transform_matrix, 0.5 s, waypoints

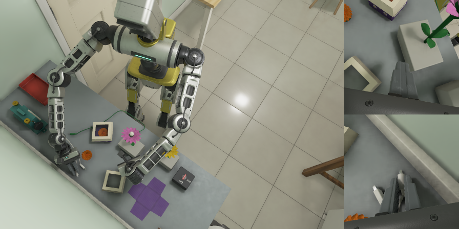R 638 -195 18, 49 47 -73, 69 -72 0, 11. L 514 56 128, -42 -39 -82, -68 73 0, 0. Base. Camera 746 268 1338, -40 -6 -91, -30 95 7
right matrix: 0.526 0.694 0.492 0.638 0.511 -0.720 0.470 -0.195 0.680 0.004 -0.733 0.018; gripper: 0.011
left matrix: -0.597 -0.684 -0.420 0.514 -0.561 0.730 -0.391 0.056 0.574 0.002 -0.819 0.128; gripper: 0.000
base: 0.000 0.000 0.000

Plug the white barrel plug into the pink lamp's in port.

right matrix: 0.523 0.701 0.484 0.615 0.517 -0.713 0.474 -0.215 0.678 0.002 -0.735 0.053; gripper: 0.000
left matrix: -0.595 -0.686 -0.419 0.514 -0.563 0.728 -0.392 0.056 0.574 0.002 -0.819 0.128
